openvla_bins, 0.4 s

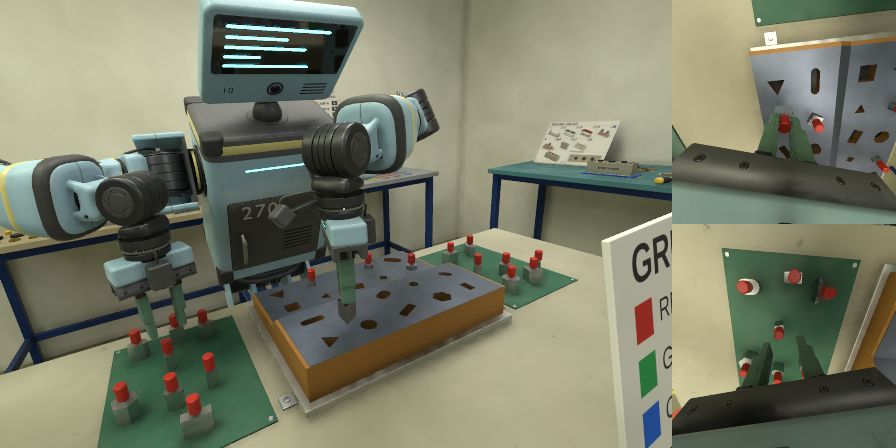R -273 160 541, 7 95 29, 70 -26 66, 34. L 16 101 504, 7 95 30, -16 -28 95, 15. Base. Camera 378, -7 -95 -29

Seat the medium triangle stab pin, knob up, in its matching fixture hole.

122 136 130 128 118 124 79 109 140 115 129 124 127 26 128 128 128
